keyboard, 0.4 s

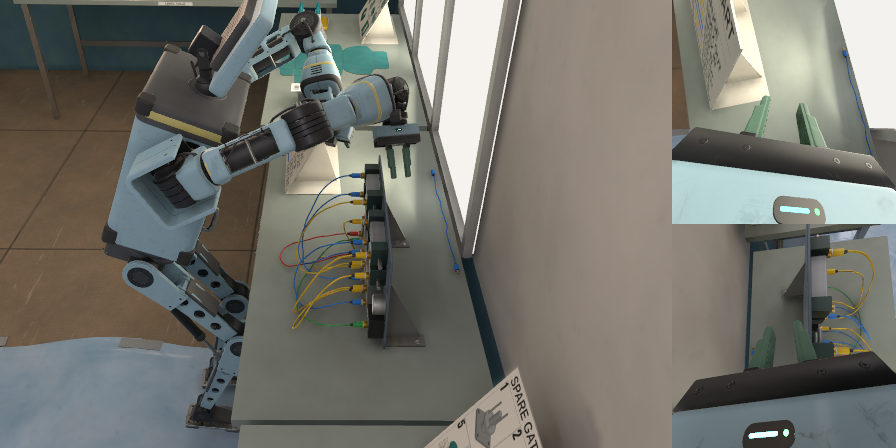R 176 857 1344, 12 77 -62, -98 0 -19, 26. L 29 970 1694, 24 76 60, 93 -1 -37, 37. Base. Camera 1218, 1 61 80, 100 -1 0

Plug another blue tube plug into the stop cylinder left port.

B 55 66 0.0
